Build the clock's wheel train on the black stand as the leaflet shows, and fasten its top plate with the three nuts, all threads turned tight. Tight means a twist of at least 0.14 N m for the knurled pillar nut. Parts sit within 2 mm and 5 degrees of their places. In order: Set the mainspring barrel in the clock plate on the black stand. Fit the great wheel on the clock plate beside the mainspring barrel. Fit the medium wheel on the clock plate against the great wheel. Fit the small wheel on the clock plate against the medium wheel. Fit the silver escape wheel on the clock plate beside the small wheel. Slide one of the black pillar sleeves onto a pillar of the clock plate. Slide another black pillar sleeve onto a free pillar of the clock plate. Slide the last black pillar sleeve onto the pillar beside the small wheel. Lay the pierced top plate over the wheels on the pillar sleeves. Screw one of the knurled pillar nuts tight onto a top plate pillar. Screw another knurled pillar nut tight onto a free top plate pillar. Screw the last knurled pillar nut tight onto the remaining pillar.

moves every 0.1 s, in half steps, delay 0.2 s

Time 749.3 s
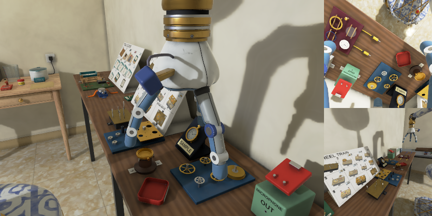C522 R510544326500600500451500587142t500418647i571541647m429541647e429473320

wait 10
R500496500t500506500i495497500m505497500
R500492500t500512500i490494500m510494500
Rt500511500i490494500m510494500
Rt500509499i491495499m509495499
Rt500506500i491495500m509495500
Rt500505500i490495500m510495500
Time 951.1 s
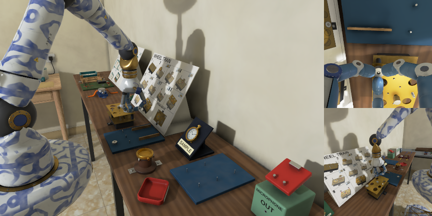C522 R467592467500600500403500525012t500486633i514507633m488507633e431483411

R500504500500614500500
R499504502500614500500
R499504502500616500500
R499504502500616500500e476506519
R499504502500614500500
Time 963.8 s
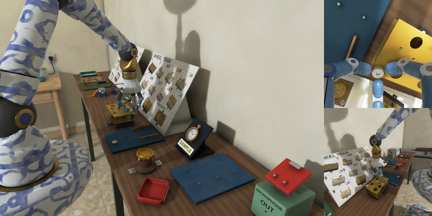C522 R468594467500600500447500585026t500479632i518510632m482510633e428483414

hold
Rt500503500i498499500m503499500
Rt500505500i496498500m505498500
Ri496498500m505497500
Rt500504500i496498500m505497500
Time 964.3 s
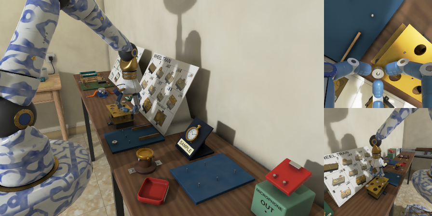C522 R467594467500600500446500584022t500482632i517510632m484510633e428483414

Rt500504500i496498500m505497499
Rt500498500i496497500m505497499
Rt500501499i497498498m503498498
Rt500505496i492495494m508495494
Rt500510493i488493489m513493489
Rt500510494i487493490m513493489
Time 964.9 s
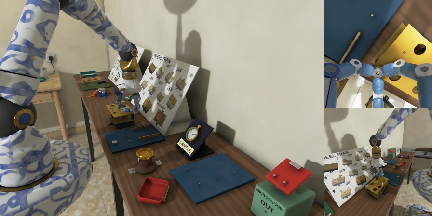C522 R467594467500600500446500584013t500484632i513507632m488506633e428483414

R501500498500508500500
R500500497500548500500
R500500497500592500500t500507496i489494492m511493492
R498500499500614500500t500506496i490494493m509494493
R498500499500618500500t500507495i489494491m511493491
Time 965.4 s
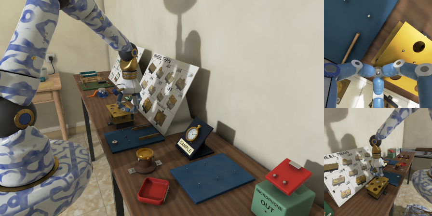C522 R467594467500600500479500598013t500485632i513507632m489507632e427483415

R498500499500618500500t500508494i488493490m512492490e474506520
R498500499500618500500t500509494i487493489
R498500499500618500500
R497500500500618500500
R499500502498618499500
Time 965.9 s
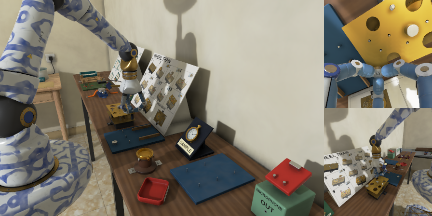C522 R468594467500600500571500571013t500485632i513507632m489507632e421485419

R499500502498614499500
R499500502500598500500e474510520
R499500502501580498500
R499500502501572498500
R499500502500572500500
